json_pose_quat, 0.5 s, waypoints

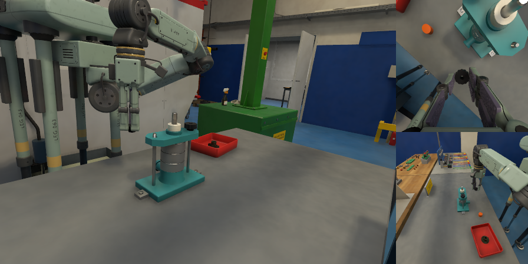R 506 -163 141, 0 0 -100, 56 -83 0, 29. Base. Camera 899 -559 273, -44 86 -27, 88 47 7
{"arm": {"position": [0.506, -0.163, 0.141], "rotation": [0.002, 0.957, 0.291, 0.001], "gripper": 0.029}, "base": [0.000, 0.000, 0.000]}

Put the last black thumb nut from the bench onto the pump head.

{"arm": {"position": [0.565, -0.185, 0.197], "rotation": [0.000, 0.888, 0.460, -0.001], "gripper": 0.000}}
